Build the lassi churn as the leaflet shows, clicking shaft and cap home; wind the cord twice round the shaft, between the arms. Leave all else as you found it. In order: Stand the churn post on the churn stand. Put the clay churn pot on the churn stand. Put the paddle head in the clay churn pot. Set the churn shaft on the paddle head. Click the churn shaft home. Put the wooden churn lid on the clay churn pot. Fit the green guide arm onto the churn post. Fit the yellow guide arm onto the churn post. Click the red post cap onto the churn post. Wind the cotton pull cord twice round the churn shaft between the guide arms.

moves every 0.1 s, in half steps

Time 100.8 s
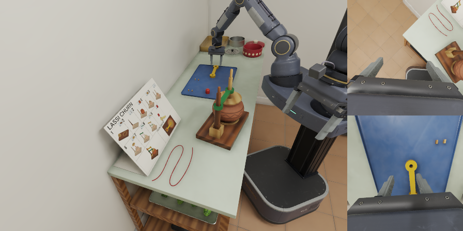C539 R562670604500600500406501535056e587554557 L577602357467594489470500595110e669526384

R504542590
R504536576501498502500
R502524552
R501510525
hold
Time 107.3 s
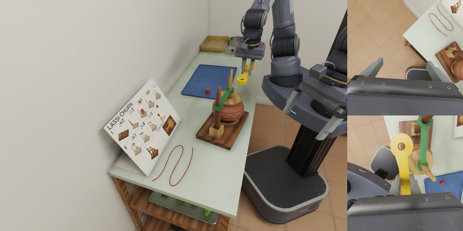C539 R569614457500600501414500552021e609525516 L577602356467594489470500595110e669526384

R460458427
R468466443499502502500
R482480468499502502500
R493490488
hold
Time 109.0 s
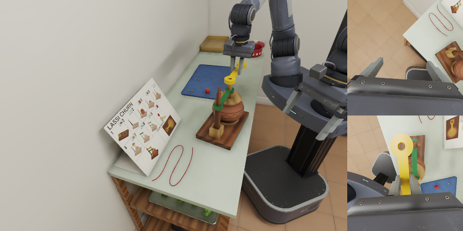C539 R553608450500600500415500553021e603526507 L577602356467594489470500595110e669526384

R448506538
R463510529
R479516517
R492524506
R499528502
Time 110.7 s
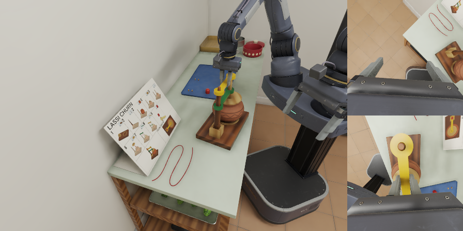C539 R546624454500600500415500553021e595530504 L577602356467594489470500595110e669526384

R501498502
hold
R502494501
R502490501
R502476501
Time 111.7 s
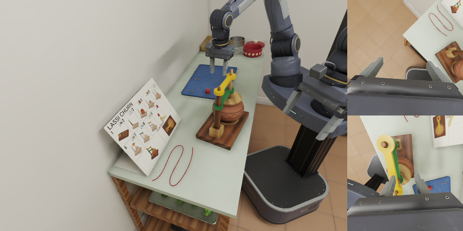C539 R539613462500600500417500556048e596529509 L577602356467594489470500595110e669526384

R456516594500508500500
R478542596499508502500
R498560591499508502500
R509570589500506500500
R514574587502504501500
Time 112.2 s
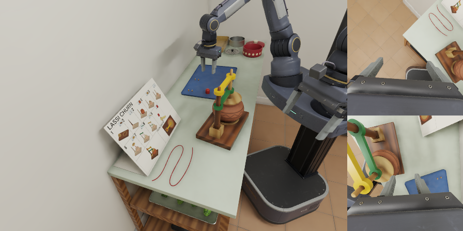C539 R531625488500600500422500563048e595530516 L577602356467594489470500595110e669526384

R512572584502506501500
R514572585500506500500
R514574587500506500500
R514574585499506502500
R514574587500506500500
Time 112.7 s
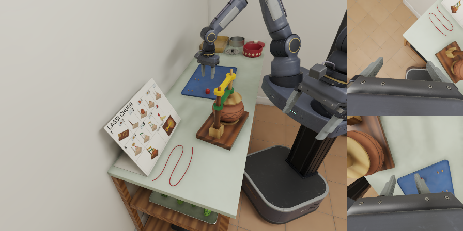C539 R534644510500600500425500567048e591533522 L577602356467594489470500595110e669526384

R512572586500506500500
R510572584
R514574585502504501500
R514572585502506501500
R512572584500506500500
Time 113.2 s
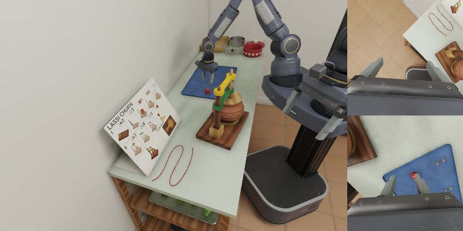C539 R536662531500600500428500570048e581541529 L577602356467594489470500595110e669526384

R510566577499506502500
R510554563
R509536544500504500500
R504518522500502500500
R502504507
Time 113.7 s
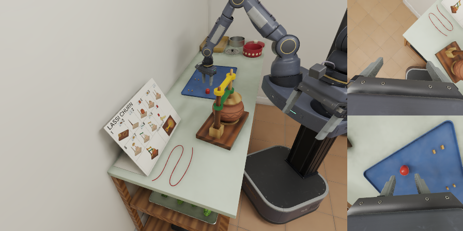C539 R538677547500600500431500573048e576550538 L577602357467594489470500595110e669526384

hold
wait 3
R502498499
R503496497
hold
hold
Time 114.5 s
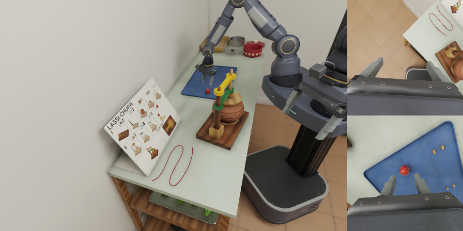C539 R539677547500600500431500573048e576550538 L577602357467594489470500595110e669526384

hold
R502518499
R504538499
R504550499
R502550499
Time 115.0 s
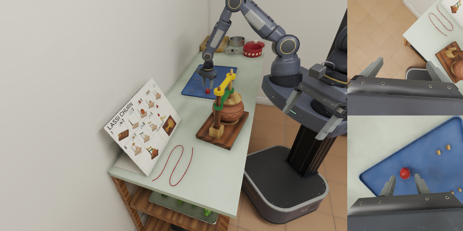C539 R539685547500600500431500573048e572554538 L577602357467594489470500595110e669526384

R502548499
R502538501
R502522501
hold
hold
hold
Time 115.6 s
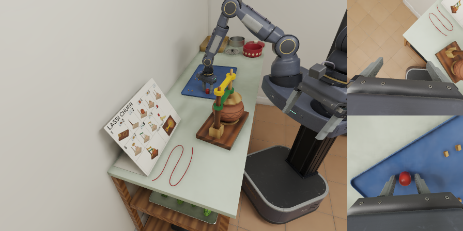C539 R539692547500600500431500573048e568561540 L577602357467594489470500595110e669526384

R502498499500500500460
R502498499500500500460
R502498501500500500460
hold
R502498501500500500465
hold
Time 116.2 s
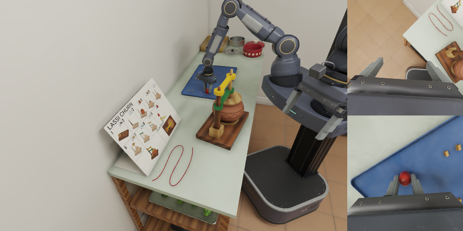C539 R539692547500600500431500573029e568561540 L577602357467594489470500595110e669526384

R501486498
R501466496
R502446484502504501500
R502436463500510500500e522448456
R499430442500516500500e524446444
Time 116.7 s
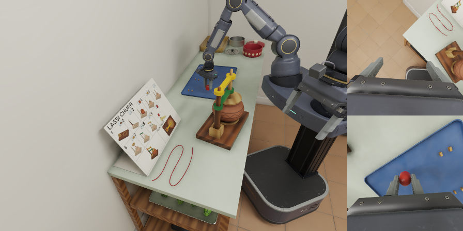C539 R539680542500600500435500576029e572553535 L577602357467594489470500595110e669526384

R498426425500522500500
R500426417500524500500
R499426413500524500500
R499426413500524500500
R499426413500526500500
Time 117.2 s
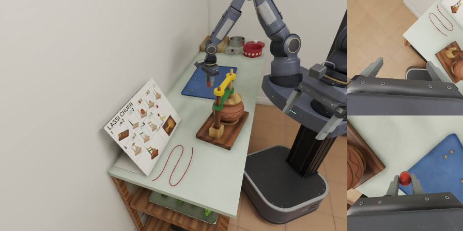C539 R538661519499600501453499588029e582539519 L577602356467594489470500595110e669526384

R499428415498526499500
R499428415498524499500
R499426415500524500500
R499426415500524500500
R499426415500524500500
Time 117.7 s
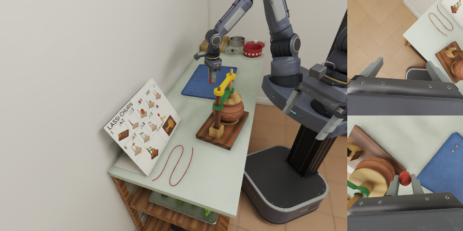C539 R538644499499600500472499596029e593530510 L577602356467594489470500595110e669526384

R499426415501524498500
R497426412500526500500
R499432413498526499500
R498434408498526499500
R499438406500526500500
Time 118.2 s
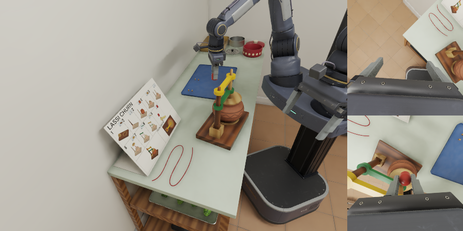C539 R537625475500600500495500600029e599528502 L577602356467594489470500595110e669526384

R499446406500528500500
R498450402500528500500
R496456399500528500500e500512434
R499462398498528499500e498516431
R500470411498526501500
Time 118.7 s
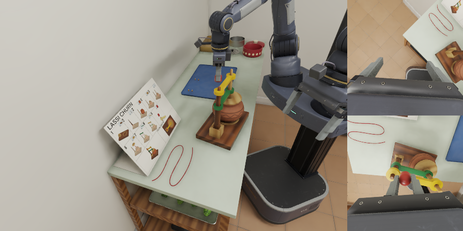C539 R536611446500600500523499597029e600530487 L577602356467594489470500595110e669526384

R500480434499520502500
R499488458500512500500
hold
R501498498498502499500
hold
